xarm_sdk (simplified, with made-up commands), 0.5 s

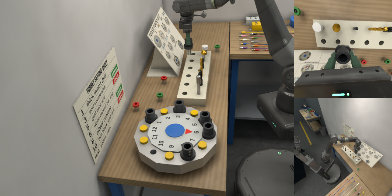R 424 -457 191, -1 0 -100, 28 96 0, 41. Base. Camera 781 919 895, -5 -80 -60, -98 16 -13
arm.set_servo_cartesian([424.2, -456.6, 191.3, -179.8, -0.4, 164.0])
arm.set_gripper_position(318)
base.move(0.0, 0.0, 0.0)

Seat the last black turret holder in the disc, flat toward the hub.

arm.set_servo_cartesian([478.4, -350.1, 211.6, -179.7, -0.2, 174.1])
arm.set_gripper_position(198)
